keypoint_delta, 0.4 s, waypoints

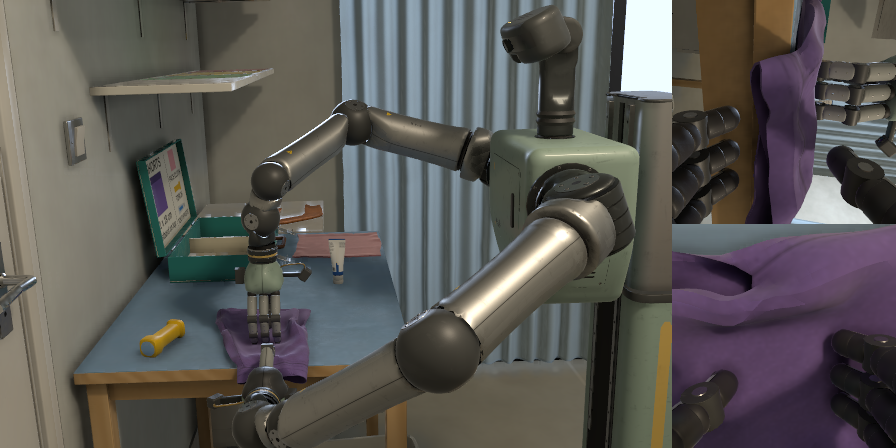R -157 550 1351, 0 100 -1, 3 -1 -100, 58, tips 0 -39 145, 23 38 147, 0 37 147, -23 38 147. L -136 569 1190, -1 9 100, 0 -100 9, 55, tips 0 37 145, 23 -36 147, 0 -36 147, -23 -37 147. Base. Camera 1352, -1 24 97, 100 3 0

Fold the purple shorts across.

R500503500501499505501500496t500498500i500501500m500501501r500498500 L499500504500506499501494500t500495499i500503500m500503500r500504500 B500500500
